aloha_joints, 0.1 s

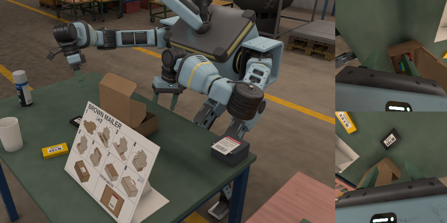R joints 125 36 -65 70 94 -106 58, 623 -244 180, -4 25 -97, -36 -91 -22, 74. L joints 124 31 -75 122 -93 95 -23, 445 74 127, 16 -12 -98, 91 -37 19, 66. Torso joints 264. Base. Camera 1154 882 727, -58 -64 -50, -74 67 0
[2.166, 0.543, -1.317, 2.123, -1.624, 1.666, -0.399, 0.60, 2.173, 0.622, -1.137, 1.224, 1.648, -1.852, 1.008, 0.68, 0.264, 0.000, 0.000, 0.000]

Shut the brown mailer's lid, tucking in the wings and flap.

[2.148, 0.689, -1.253, 2.119, -1.546, 1.654, -0.684, 0.64, 2.173, 0.621, -1.138, 1.223, 1.647, -1.852, 1.007, 0.68, 0.264, 0.000, 0.000, 0.000]
